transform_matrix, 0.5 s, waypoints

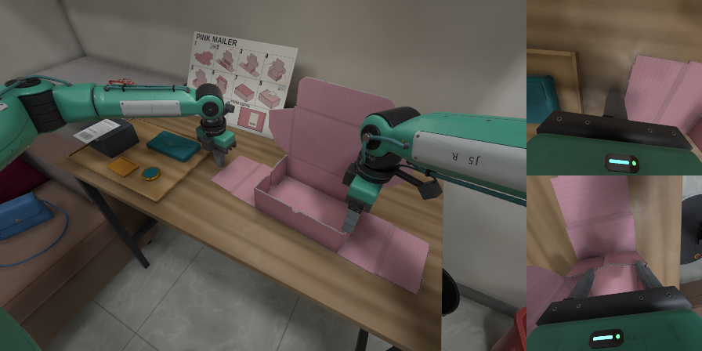R 610 -168 91, -2 0 -100, -100 5 2, 78. L 649 252 12, 1 0 -100, -4 -100 0, 0. Base. Camera 228 -169 523, 61 38 -70, 53 -85 0
right matrix: -0.050 -0.999 -0.018 0.610 -0.999 0.050 0.004 -0.168 -0.003 0.018 -1.000 0.091; gripper: 0.078
left matrix: 0.999 -0.042 0.009 0.649 -0.041 -0.999 -0.004 0.252 0.009 0.004 -1.000 0.012; gripper: 0.000
base: 0.000 0.000 0.000

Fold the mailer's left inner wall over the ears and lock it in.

right matrix: -0.055 -0.998 -0.004 0.610 -0.998 0.055 0.005 -0.167 -0.005 0.004 -1.000 0.079
left matrix: 0.999 -0.044 0.008 0.649 -0.044 -0.999 -0.004 0.236 0.008 0.004 -1.000 0.011
